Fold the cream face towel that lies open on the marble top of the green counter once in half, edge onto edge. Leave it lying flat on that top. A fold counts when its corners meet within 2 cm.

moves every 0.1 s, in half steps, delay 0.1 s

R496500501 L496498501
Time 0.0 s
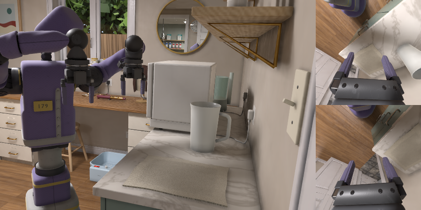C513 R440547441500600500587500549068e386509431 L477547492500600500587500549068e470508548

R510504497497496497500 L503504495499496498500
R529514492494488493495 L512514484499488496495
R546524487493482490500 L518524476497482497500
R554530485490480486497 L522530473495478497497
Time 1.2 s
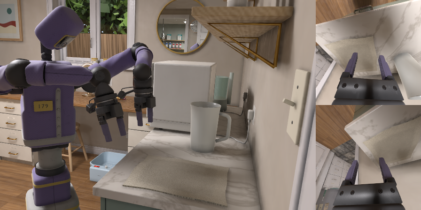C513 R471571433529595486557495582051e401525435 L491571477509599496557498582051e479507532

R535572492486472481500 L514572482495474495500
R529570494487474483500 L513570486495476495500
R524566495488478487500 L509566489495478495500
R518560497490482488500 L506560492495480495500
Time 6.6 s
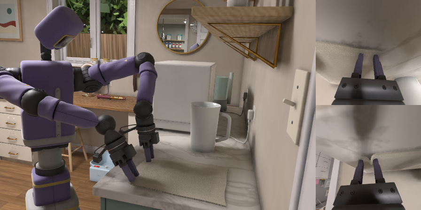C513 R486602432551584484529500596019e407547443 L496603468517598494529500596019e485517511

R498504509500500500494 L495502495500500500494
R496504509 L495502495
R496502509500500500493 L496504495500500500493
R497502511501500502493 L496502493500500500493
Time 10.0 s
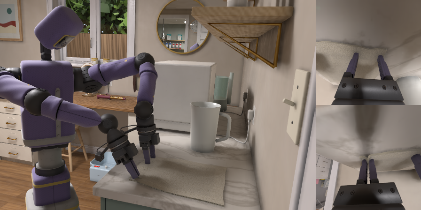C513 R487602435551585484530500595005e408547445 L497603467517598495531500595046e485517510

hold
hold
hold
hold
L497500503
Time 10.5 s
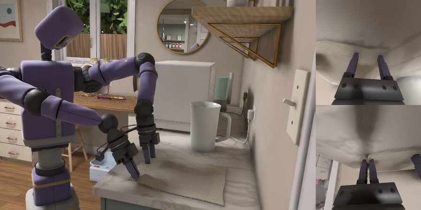C513 R487602435550585484530500596005e408547444 L497603467516598495531500595046e485517510

hold
L499502502
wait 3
L499504502
hold
L499502502
L498502501500500500493
L498504499
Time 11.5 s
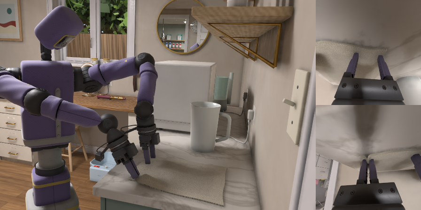C513 R487602435551585484530500596005e408547444 L497603467516599495531500595046e485517510

L497504497499498498490
L495502497
L495502497500500500494
L495504495
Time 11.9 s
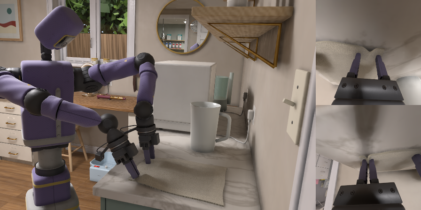C513 R487602435550585484530500595005e408547444 L497603466517598495530500595031e485517509

L495502495500500500496
L495502495
L495504497500500500495
L495504497
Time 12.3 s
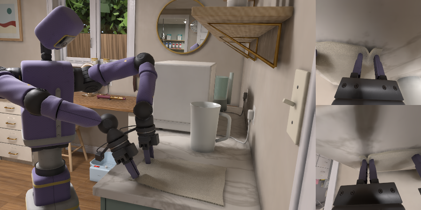C513 R487602435550585484530500596005e408547444 L496603465517598495530500595022e485517508

L495502497500500500496
L495504495
L497504497500500500495
L496502495
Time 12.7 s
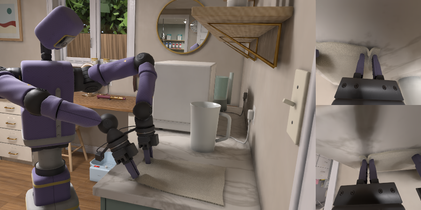C513 R487602435551585484530500596005e408547444 L496603464516599495530500595013e485517507

L496502495500500500494
L494504493499500498494
L495504495
L495504497
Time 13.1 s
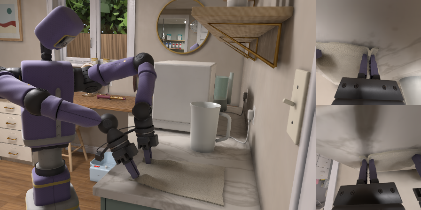C513 R487602435551585484530500596005e408547444 L495603463517598495530499595006e485517505

hold
hold
R493476504 L494480502
R491450505 L493456504
R487434506 L490438507
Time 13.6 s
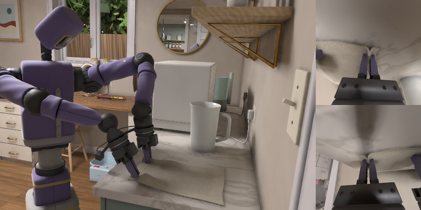C513 R487601435550585484530500595005e408546443 L495602462517598495530499595006e484516506

R482428509500500500500 L484430509
R477422513 L479424512
R475418513501500502500 L477418515
R471416514501500504500 L471416516500500500500
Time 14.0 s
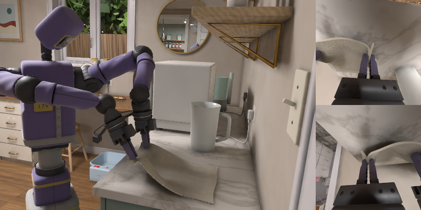C513 R484585436550585484530500595005e404535438 L493587464517598495530500595006e482510514

R467412517 L467414517
R464410518501500502500 L466410520499500498500
R466410518503500503500 L466410520
R466410518 L466412520
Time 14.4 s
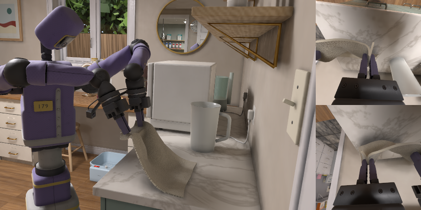C513 R477566439548586484530501595005e399522435 L487568467518598494530500595006e478503524

R466412518501500504500 L468412519
R469416517 L469414517499500498500
R471420514501502502500 L471420516
R474424511502502501500 L475424513
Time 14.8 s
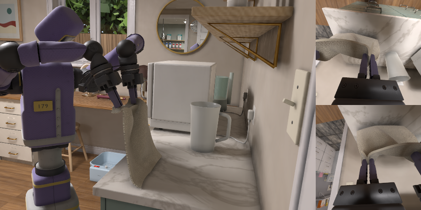C513 R471546443546587485530501595005e395512435 L480549471519598493530501595006e472498531

R478428510502500501500 L478428510
R484438509501500502500 L482436509
R488450508 L486446508
R491470505 L491470505
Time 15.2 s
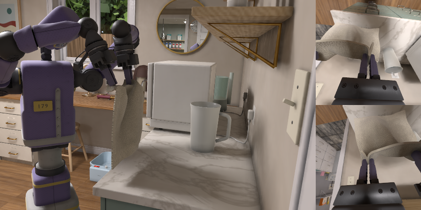C513 R466531445545588485531500595005e393505439 L476533474519598493530501595006e467494533

L494490502
hold
R496500501
hold
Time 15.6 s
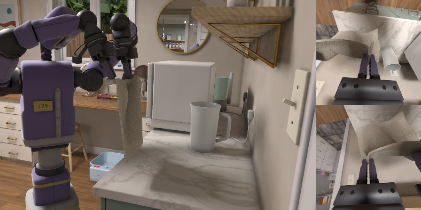C513 R466527446545588485531500595005e393503440 L475529474519598494530500595006e466493533

hold
R496500501
hold
hold
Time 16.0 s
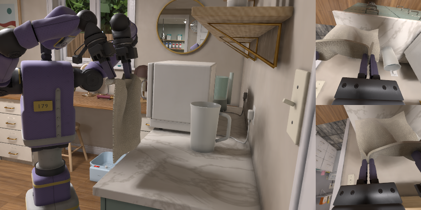C513 R466527446545588485531500595005e393503440 L475529474519598494530500595006e466493533

hold
hold
hold
hold
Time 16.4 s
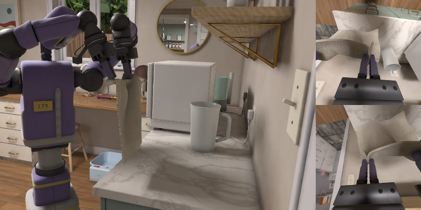C513 R466527446545588485531500595005e393503440 L475529474519598494530500595006e466493533

hold
hold
hold
hold
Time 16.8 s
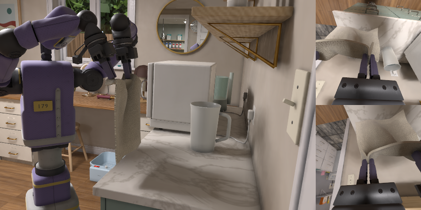C513 R466527446545588485531500595005e393503440 L475529474519598494530500595006e466493533

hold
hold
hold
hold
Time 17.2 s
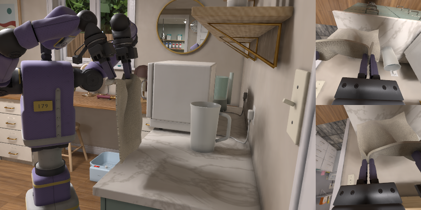C513 R466527446545588485531500595005e393503440 L475529474519598494530500595006e466493533

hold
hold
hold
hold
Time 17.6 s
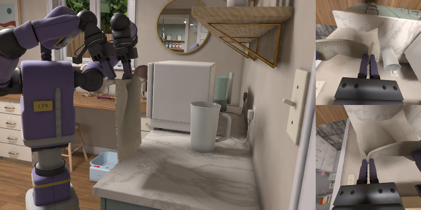C513 R466527446545588485531500595005e393503440 L475530474519598494530500595006e466493533

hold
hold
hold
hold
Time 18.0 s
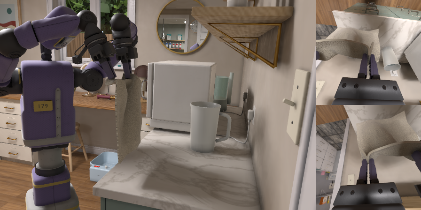C513 R466527446545588485531500595005e393503440 L475530474519598494530500595006e466493533

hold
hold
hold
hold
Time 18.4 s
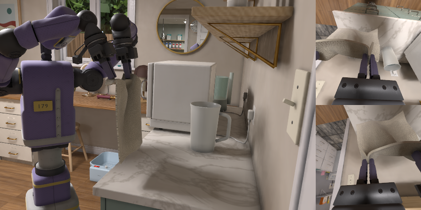C513 R466527446545588485531500595005e393503440 L475530474519598494530500595006e466493533

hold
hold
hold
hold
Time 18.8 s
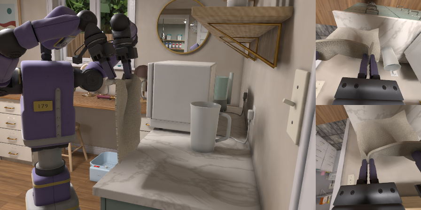C513 R466527446545588485531500595005e393503440 L475530474519598494530500595006e466493533

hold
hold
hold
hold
